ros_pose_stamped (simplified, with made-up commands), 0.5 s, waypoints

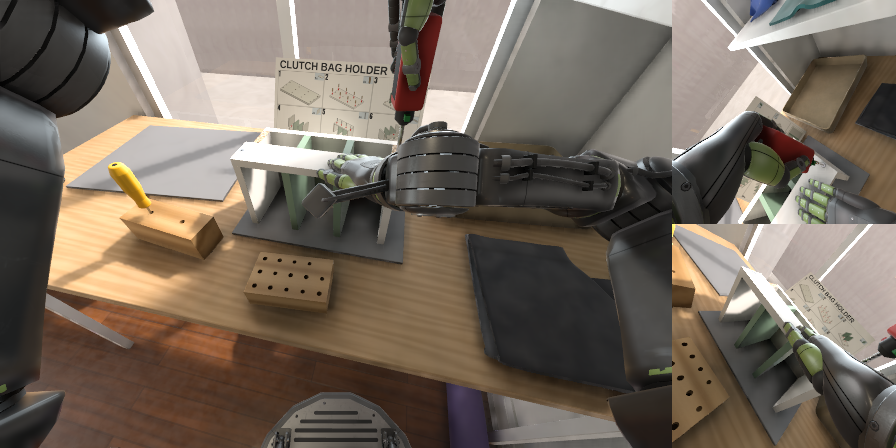R 410 -29 154, 20 6 -98, 93 30 21, 30, tips 56 104 74, 26 143 97, 4 154 101, -18 145 97, -40 123 85. L 490 -99 345, 1 0 -100, -78 62 0, 29, tips 38 -25 122, 19 -74 125, 4 -64 124, -13 -62 120, -28 -87 110. Base. Head 0 47. Camera 97 0 455, 68 0 -73, 0 -100 0
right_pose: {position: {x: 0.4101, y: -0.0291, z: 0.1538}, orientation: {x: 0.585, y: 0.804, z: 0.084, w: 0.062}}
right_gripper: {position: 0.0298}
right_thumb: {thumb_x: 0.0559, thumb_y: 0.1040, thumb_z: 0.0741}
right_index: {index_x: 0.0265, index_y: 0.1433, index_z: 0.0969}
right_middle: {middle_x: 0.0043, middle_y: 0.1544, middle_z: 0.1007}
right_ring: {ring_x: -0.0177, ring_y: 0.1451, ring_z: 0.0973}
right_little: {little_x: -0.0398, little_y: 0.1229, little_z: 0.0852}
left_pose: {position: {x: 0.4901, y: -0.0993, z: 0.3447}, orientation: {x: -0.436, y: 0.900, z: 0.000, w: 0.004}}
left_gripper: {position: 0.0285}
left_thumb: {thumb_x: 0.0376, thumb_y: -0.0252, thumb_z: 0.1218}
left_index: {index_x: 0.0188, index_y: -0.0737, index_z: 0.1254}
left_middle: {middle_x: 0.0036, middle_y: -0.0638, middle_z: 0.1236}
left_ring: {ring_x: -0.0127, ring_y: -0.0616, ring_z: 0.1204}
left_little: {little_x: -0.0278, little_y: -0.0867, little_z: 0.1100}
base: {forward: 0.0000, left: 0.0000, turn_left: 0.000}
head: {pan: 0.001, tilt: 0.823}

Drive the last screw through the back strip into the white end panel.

right_pose: {position: {x: 0.4067, y: -0.0313, z: 0.1381}, orientation: {x: 0.587, y: 0.808, z: 0.047, w: 0.035}}
right_gripper: {position: 0.0143}
right_thumb: {thumb_x: 0.0558, thumb_y: 0.1041, thumb_z: 0.0741}
right_index: {index_x: 0.0259, index_y: 0.1409, index_z: 0.0999}
right_middle: {middle_x: 0.0045, middle_y: 0.1242, middle_z: 0.1238}
right_ring: {ring_x: -0.0177, ring_y: 0.1431, ring_z: 0.0994}
right_little: {little_x: -0.0398, little_y: 0.1230, little_z: 0.0851}
left_pose: {position: {x: 0.4902, y: -0.1014, z: 0.3348}, orientation: {x: -0.417, y: 0.909, z: 0.001, w: 0.001}}
left_gripper: {position: 0.0123}
left_thumb: {thumb_x: 0.0223, thumb_y: -0.0670, thumb_z: 0.1032}
left_index: {index_x: 0.0210, index_y: -0.0446, index_z: 0.1164}
left_middle: {middle_x: 0.0042, middle_y: -0.0573, middle_z: 0.1208}
left_ring: {ring_x: -0.0128, ring_y: -0.0618, ring_z: 0.1205}
left_little: {little_x: -0.0279, little_y: -0.0881, little_z: 0.1095}
base: {forward: -0.0001, left: 0.0002, turn_left: 0.000}
head: {pan: -0.001, tilt: 0.822}
